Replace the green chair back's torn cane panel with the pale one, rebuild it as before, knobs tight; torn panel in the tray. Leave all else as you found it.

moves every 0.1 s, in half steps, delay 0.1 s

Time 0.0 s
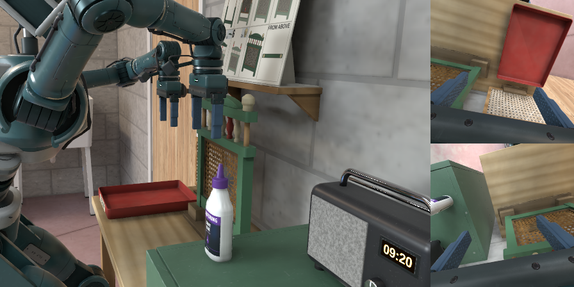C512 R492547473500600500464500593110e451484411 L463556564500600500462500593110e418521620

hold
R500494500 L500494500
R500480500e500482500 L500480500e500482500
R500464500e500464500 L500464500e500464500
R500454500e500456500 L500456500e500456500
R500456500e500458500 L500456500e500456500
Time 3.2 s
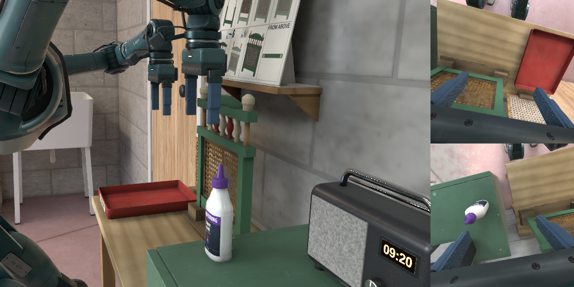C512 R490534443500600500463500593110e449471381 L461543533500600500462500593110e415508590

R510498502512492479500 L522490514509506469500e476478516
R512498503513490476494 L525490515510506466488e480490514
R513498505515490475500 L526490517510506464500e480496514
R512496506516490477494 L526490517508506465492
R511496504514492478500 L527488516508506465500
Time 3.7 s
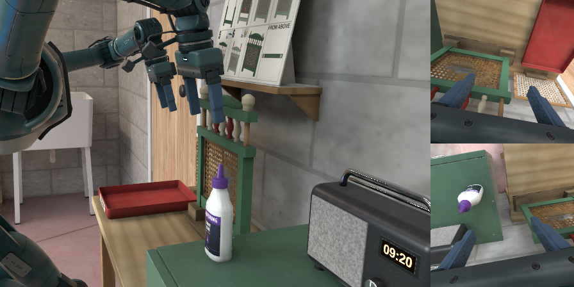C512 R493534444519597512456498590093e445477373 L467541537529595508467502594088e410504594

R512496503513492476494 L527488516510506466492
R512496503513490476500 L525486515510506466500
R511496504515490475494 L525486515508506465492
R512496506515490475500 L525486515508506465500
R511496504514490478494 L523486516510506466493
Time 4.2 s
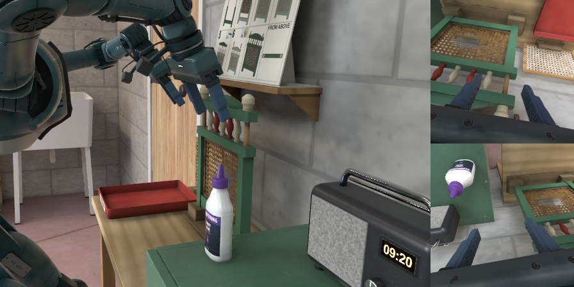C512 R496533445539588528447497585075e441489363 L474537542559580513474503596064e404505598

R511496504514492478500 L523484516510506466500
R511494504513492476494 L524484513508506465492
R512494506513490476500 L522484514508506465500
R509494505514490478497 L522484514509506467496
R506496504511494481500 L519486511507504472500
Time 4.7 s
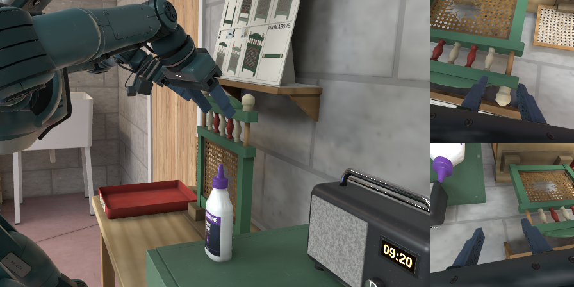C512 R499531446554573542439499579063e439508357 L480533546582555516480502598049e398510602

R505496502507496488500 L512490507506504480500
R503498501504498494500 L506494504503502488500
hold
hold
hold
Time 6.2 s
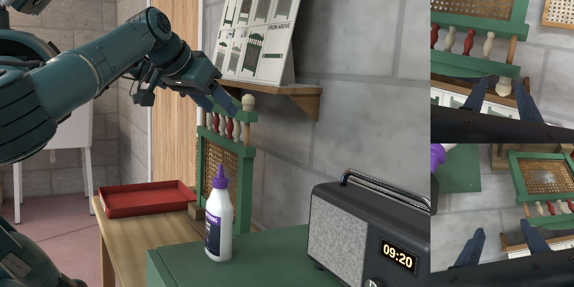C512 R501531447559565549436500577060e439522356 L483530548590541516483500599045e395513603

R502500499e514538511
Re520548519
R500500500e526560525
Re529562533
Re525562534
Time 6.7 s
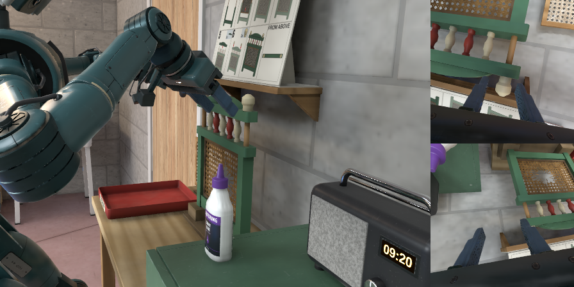C512 R501530447559564549436500577060e444535361 L483530548590541516483500599045e395513603

Re522544532
hold
hold
hold
hold
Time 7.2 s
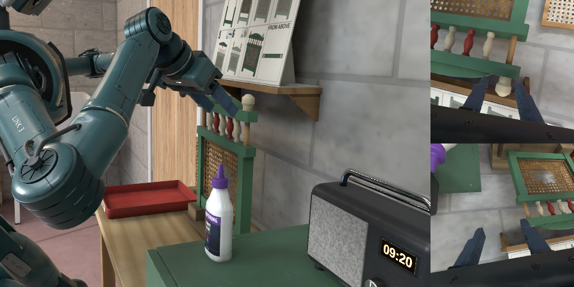C512 R501531447559565549436500577060e449544367 L483530548590541516483500599045e395513603

R505500520502508495503
R510500540503516492495
R514500553504522489500e552502544
R517502563506526486492e566522573
R517500567506526486500e570528591
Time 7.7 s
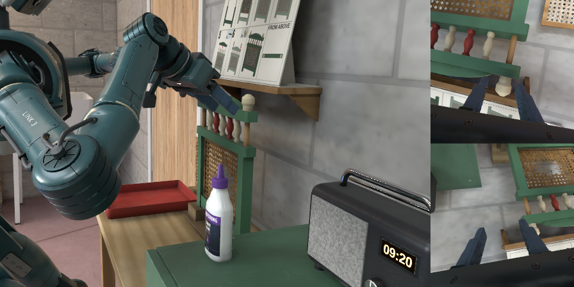C512 R503531454567560543445502583055e455543372 L483530548590541516483500598045e395513603

R517500567506526486497e565522598
R517500567506528486500e558502590
R516500566506528486500e552482581
R514498562507526488500e544472574
R513500554506524488496e536470567
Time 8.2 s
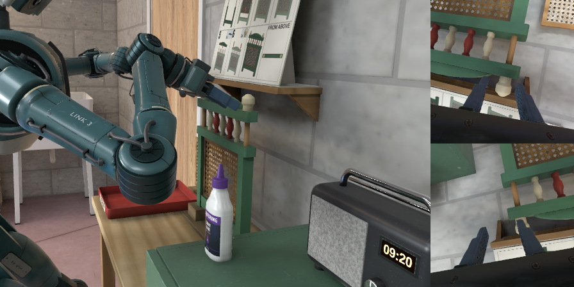C512 R507531473584548526469502595049e472545396 L483530548590541516483500598045e395513603

R508500540503518492500e527476551
R507500528502510495500e516486532
R504500513501504497500e506496517
Re502498504
hold
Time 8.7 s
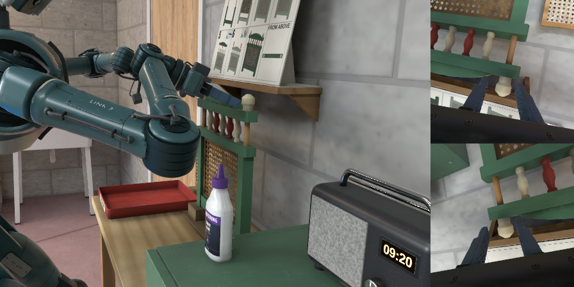C512 R509530483590541515483500599045e479540409 L483530548590541516483500599045e395513603

hold
R517502503500508500497e505484511 L516500506500510500496
R535502508500518500494e512470521 L534498510500518500493
R545502510500518500500e511472519 L544498512500516500500
R547502506500512500500e507478510 L546498507500514500500
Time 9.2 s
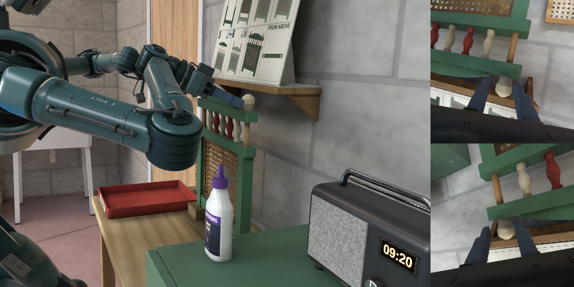C512 R513531484591541509490500599039e480537411 L487530549591541510489500599038e393513604

R538502502500508500500e504484505 L537500502500510500500
R525500501e503486501 L526500499
R513500500500502500500e502490499 L513500496
L505500496500502500500
hold
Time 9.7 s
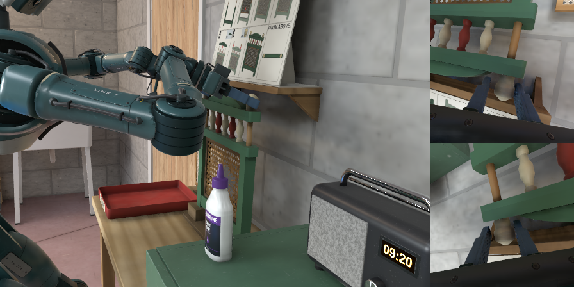C512 R522531485591541503497500600039e481532412 L495530551591541504496500600039e395514604

R498500501500500500461 L500502496500502500461
L500500496
hold
hold
hold
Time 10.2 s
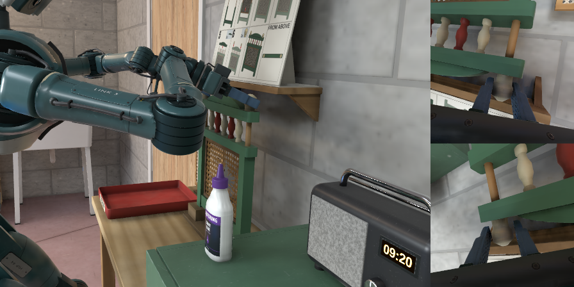C512 R522531485591541502497501600037e481532413 L495530551591541504496500600029e394514604

hold
hold
hold
R502500499500486500500e496488473 L502502495498488501500
R502500504500474500500e492482451 L501502497498474501500
R500502504500466500500 L500502500500466500500
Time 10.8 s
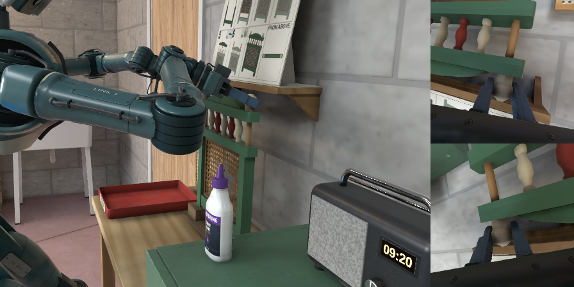C512 R522531485591541506494501600029e481531410 L495530551591541506493500600029e396513603

R498502505500462500500 L501502502500464500500
R496502506500462500500 L500502504498464501500
R496502506500462500500 L500502504498462501500
R496502506500462500500 L498502505500462500500
R496502506501462502500 L498500505500462500500e549486459
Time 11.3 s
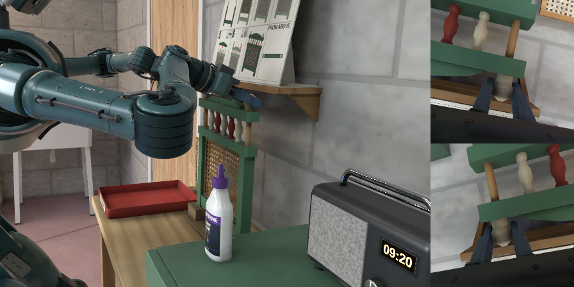C512 R521531487585541535462501592029e476530395 L495530553584541535462500592029e408512596

R495500504500468500500 L498500505500468500500e538476464
R495500504500478500515 L497500504499476498514e525470473
R497500504500488500505 L499500503499488498505
L501500502500496500500
R500500500
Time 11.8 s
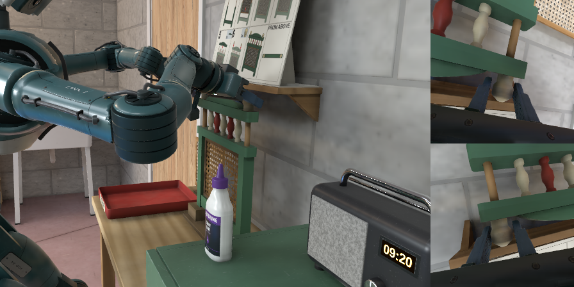C512 R521531488573541554440500580036e472529386 L495530553574541554440500580034e416507588

R501500497500502500500 L498500501500502500500
R505502491501514497500 L497500504503514496500
R506502484505528496500 L500500509504528494500
R490502478503534496500 L519502511501534497500
R473502475499534498500 L536500514500530500500
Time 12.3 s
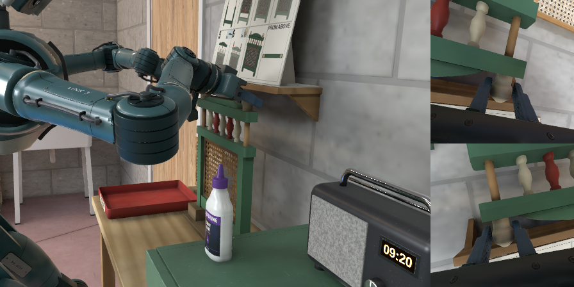C512 R521531487579538548448500586035e473530388 L495530554580538547450500586035e412507592

R473500491499522498500 L534500501502518499500
R488500512500510500500 L517500485
R513500523 L491500476
R534500524 L466498474
R542500527 L452498470
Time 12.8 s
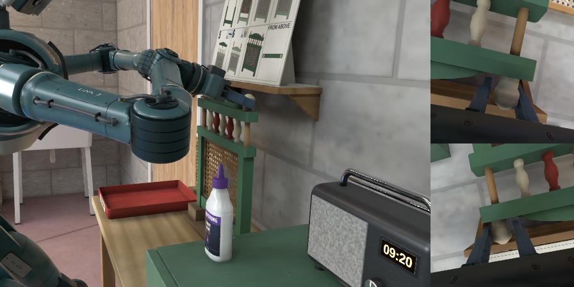C512 R518531486587538533464500593035e476531396 L499530553586537536462499592036e409508595

R543500524 L456498472
R530500508 L469500491
R512500488 L485500510
R489500477 L510498520
R466498476 L535498523
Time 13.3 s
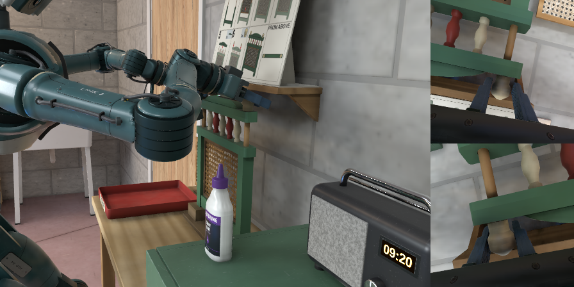C512 R526531488586538535463500593035e477531397 L490530551586537534463500593035e405508597

R458500472 L546500527
R459500475 L545500525
R470500492 L534500506
R488500512 L516500488500498500500
R513500523 L489500477
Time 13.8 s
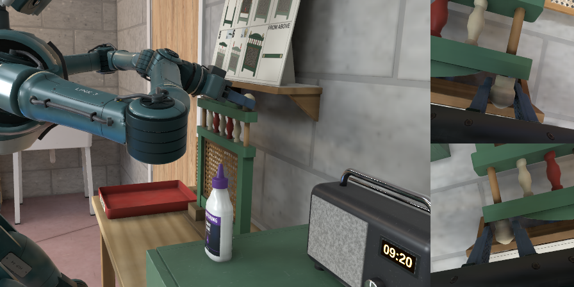C512 R517531484586537534463500593034e475531393 L500530554586538534463500593034e408509596

R534500524 L465498473
R542500527 L454498469
R540500523 L456498472
R529500506 L469500491
R514500487 L485500510
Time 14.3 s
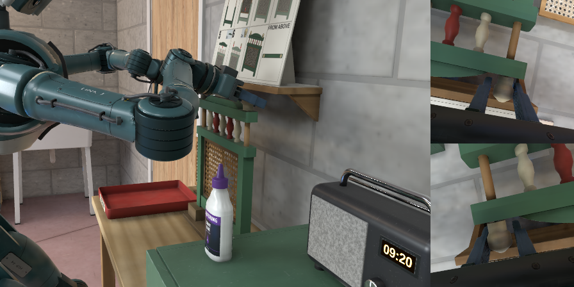C512 R525531489587538533464500593035e477531398 L492530551586538535462500593035e407508596

R489498477 L510498520
R466498476 L535498523
R458500473 L546498527
R459500475 L545500525
R470500492 L534500506
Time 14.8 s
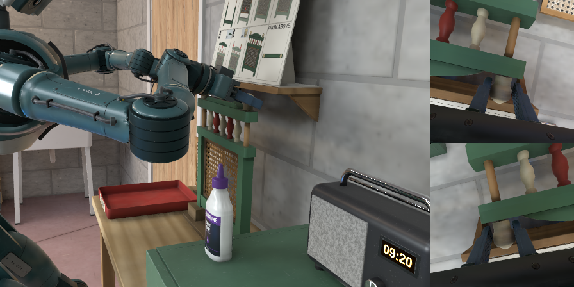C512 R520531486586537535462500593035e475531394 L496530553586538533464500593035e406509597

R485500511 L516500488
R513500523 L490500478
R534500524 L465500473
R542500527 L454500469
R543500524 L455500471
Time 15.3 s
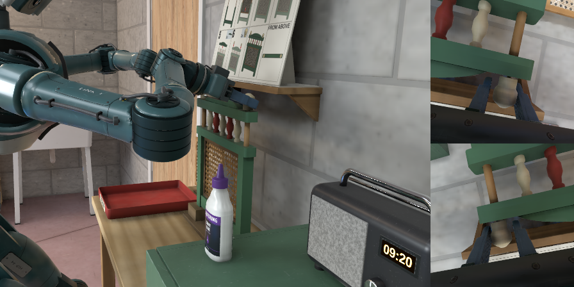C512 R520531487587538533464500593035e477531396 L497530553586538535462500593036e408509596

R530500508 L466500490
R512500488 L485500510
R489500477 L512500521
R468500475 L535500523
R458500472 L546500527
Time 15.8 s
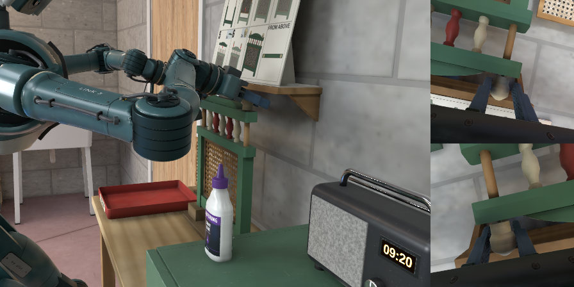C512 R525531488586538535462500593035e476531396 L491530552587538533464500593035e405509598

R458500473 L545500525
R470500492 L532500507
R488500512 L516500488
R513500523 L490500478
R534500524 L466500474
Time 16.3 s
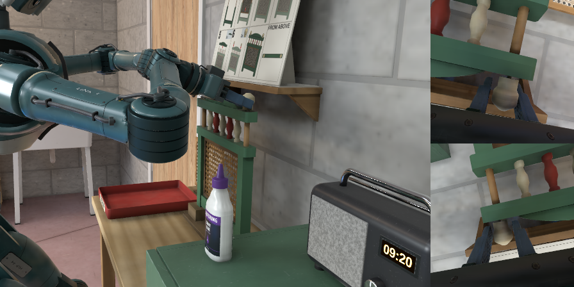C512 R516531485586537534463500593035e476530394 L500530554586538535462500593035e409509595

R542500527 L454500469
R543500524 L455500471
R529500506 L466500490
R512500488 L485502510
R489500477 L512500521
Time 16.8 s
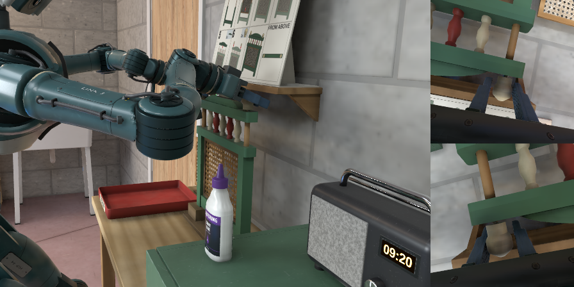C512 R526531489586538534463500593034e477530398 L491530550586537535463500593034e406509597

R469500477 L532500520
R475500485 L528500513
R490500498 L513500500
R497500504 L505500497
hold
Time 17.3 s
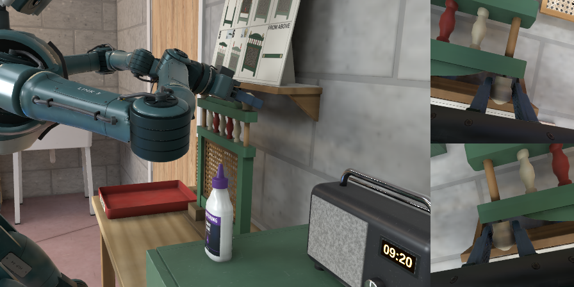C512 R522531486586538534463500593034e476530395 L495530553586538534463500593034e407509597

hold
hold
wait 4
R502500495 L498500505
R501500488 L500500513
R485500483 L517500516
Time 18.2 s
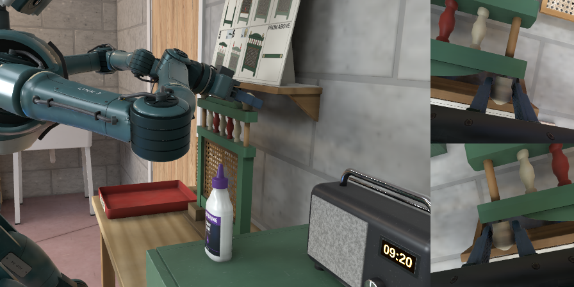C512 R522531486586537535463500593035e476530395 L495530553586538534463500593034e407509597

R468500480 L534500519
R471500494 L531500505
R486500513 L516500488
R513500523 L490502478e511490490
R534500526 L465502473
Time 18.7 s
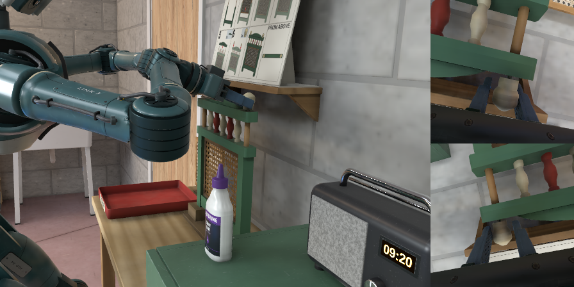C512 R517531486586538533464500593035e476530395 L500530554586538535462500592035e409509595

R542500527 L454502469
R541500525 L456502472
R528500509 L466502490
R513500489 L484502508
R490502478 L512500521
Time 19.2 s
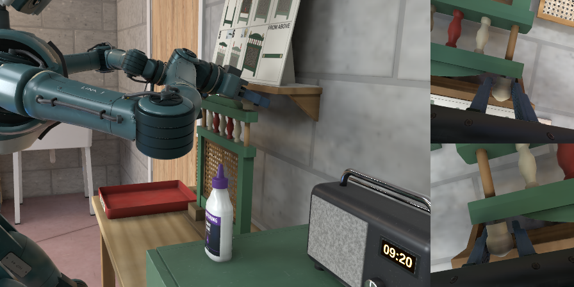C512 R526531489586538534463500593034e477530398 L490530551586537535463500593034e406508597

R466502476 L535500523
R458502472 L546500527
R458504478 L544500523
R472504498 L534500506
R488502517 L518500487
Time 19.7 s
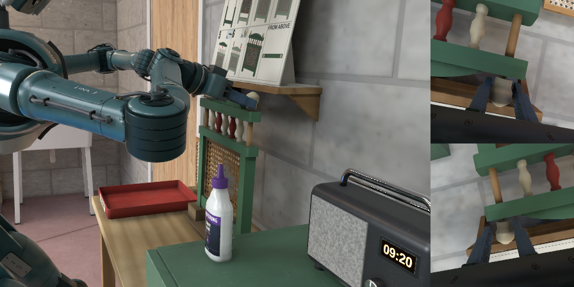C512 R517531484586537535463500593034e475530392 L499530555586538534464500593034e407509597

R512500525 L490500478
R534500524 L465500473
R543504526 L455498471
R542504522 L457500474
R527504505 L469498491
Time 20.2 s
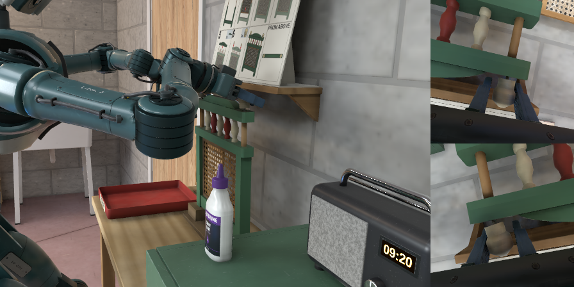C512 R524531489587537533464500593035e477530398 L493530551586538535462500593035e408508596

R510502484 L484500512
R488500475 L511500523
R470500479499500503504 L532500520499500503504
R474504488494502512500 L525502510495498513500
R485502496491502522500 L507502497492498524500
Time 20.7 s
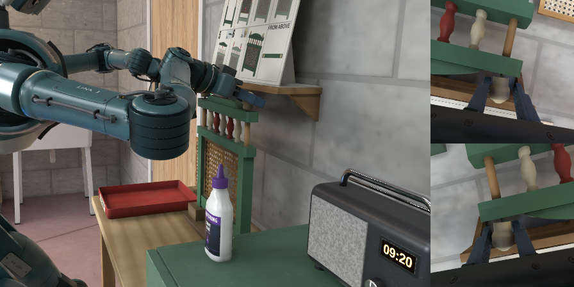C512 R522531486585539534463500593038e476530394 L494530553586539534463500593039e405508597

R487498504490500529500 L495498489490500529500
R488496503487500533500 L493498490489500532500
R488498499487500533500 L493498495489500532500
R489498496486500531500 L491498495488500530503
R492498497490498525503 L491498495490500525500
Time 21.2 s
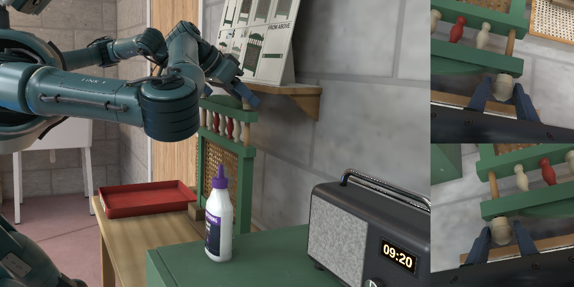C512 R519531486571565528463500593039e479524400 L493529551571565528463500593038e408503595

R493498499493498519500 L492500497492500520495
R495500498496500511496 L496498497496500511500
hold
hold
R502500499500500500464 L501502502500500500464
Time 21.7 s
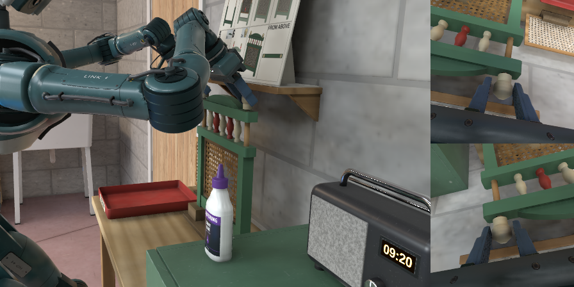C512 R518530485562574525463500593036e480521403 L492529551562574525463500593036e409501593

hold
hold
hold
L500500500
R500496500 L500496500
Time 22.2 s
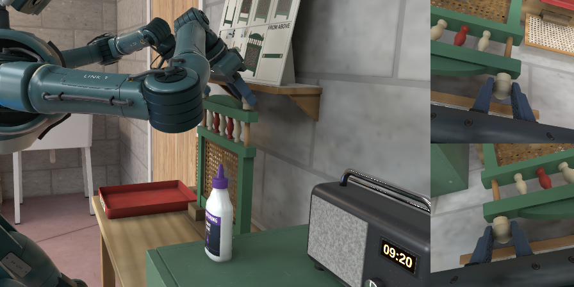C512 R518530485562574525463500593029e480521403 L492529551562574525463500593029e409501593

R500490500 L500490500
hold
hold
hold
R481494493500498500500 L483494493500504500500
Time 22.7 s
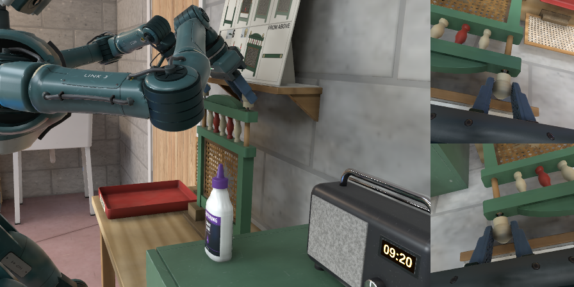C512 R518529485562574525463500593029e480520404 L492528551562574525463500593029e409501593

R457490485500494500500 L459490484500510500500
R432498473500490500500 L433496472500516500500
R419518470498486501500 L421516465500522500500
R432554479498482501500 L439552465500528500500
R456584492501480502500 L465586468499530503500
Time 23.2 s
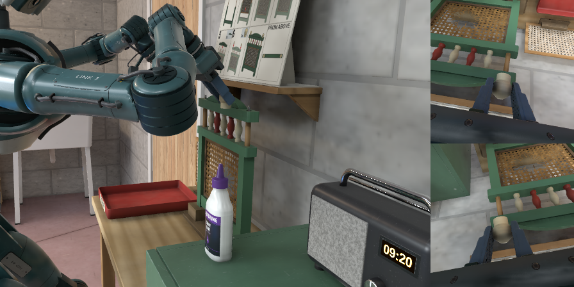C512 R503531480560574530454500589029e478521396 L477529544566574516477500597029e403501597

R474602501501482502500 L484604472499530503500
R482606504500482500500 L494606474498528501500
R486606507500482500500 L497606475498526501500
R486606507500482500500 L498604477500526500500
R485606505500482500500 L498604477499528498500e488550503
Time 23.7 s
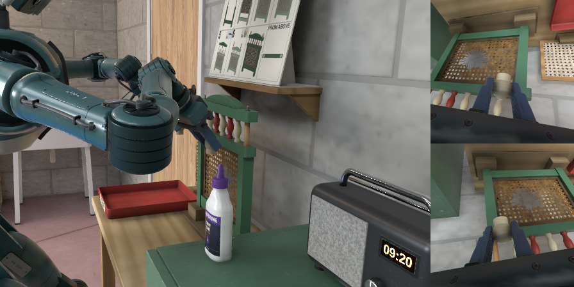C512 R496559480553574540440500580029e470532385 L474558537566575498504500600029e399516602

R487606504500484500500 L496604478499528498500e488544503
R487606504500484500500 L496606478498526501500
R486606507501482502500 L496606478498526501500
R486604507501482502500 L495604476500526500500
R485604505500484500500 L495604476500526500500
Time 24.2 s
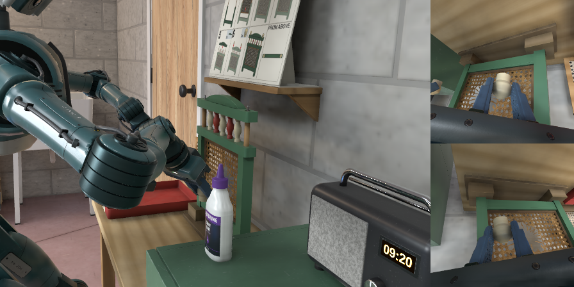C512 R492588482546574549427500569029e464543380 L473587530564575480529500596029e396530602

R485606505500484500500 L498604477499526498500
R487604504500484500500 L497602479499526498500
R488590503500486500500 L496590482500522500500
R490576503500488500500 L497576484500518500500
R494558501500492500500 L497560490500512500500
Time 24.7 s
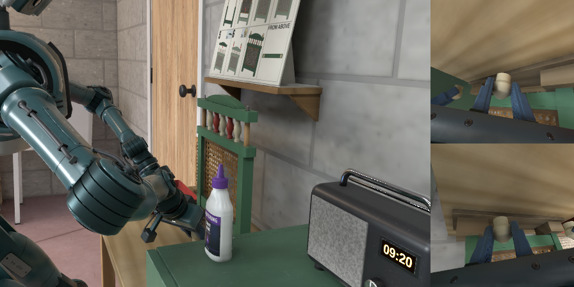C512 R489615483538574555418500557029e459552381 L472614525558574466551500586029e398542598

R496544502 L498546496500506500500
R498536501 L499536498
R500530500 L499530498
R500516500 L502516499
hold
